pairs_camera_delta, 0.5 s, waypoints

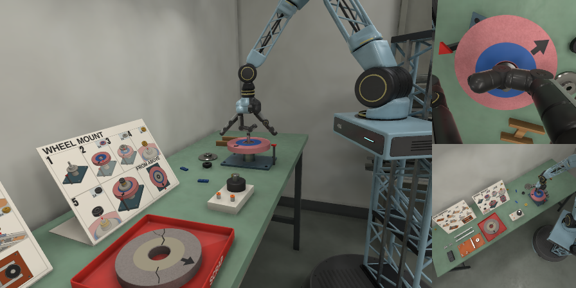R 154 -42 1236, 6 96 27, -99 3 10, 152, tips 0 -115 162, 30 -25 120, 0 126 156, -30 125 156. Camera 439, -6 -96 -27

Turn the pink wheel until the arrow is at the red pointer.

position x=+1 y=+8 z=+1 rotation rx=+0.2 ry=+0.0 rz=+0.0 thumb thumb_x=+0 thumb_y=-1 thumb_z=-1 index index_x=+0 index_y=+0 index_z=+0 ring ring_x=+0 ring_y=+2 ring_z=-2
